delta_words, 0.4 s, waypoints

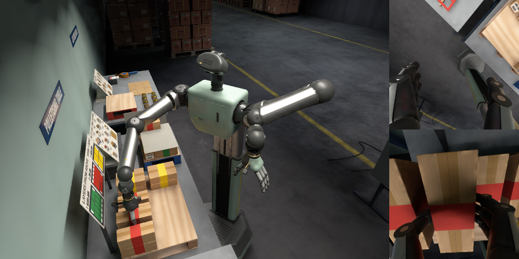R -369 1126 866, 0 100 0, -27 0 96, 66, tips 0 -44 145, 23 40 147, 0 40 147, -23 40 147. L 225 814 810, 0 100 0, -81 0 59, 126, tips 0 76 145, 23 -74 147, 0 -74 147, -23 -74 147. Base. Camera 1364, -2 55 84, 100 3 0

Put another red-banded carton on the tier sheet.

R left 19 up 53 away 73 cw 15 close 14t500516498i500490499m500490499r500490499 L right 1 B500500500
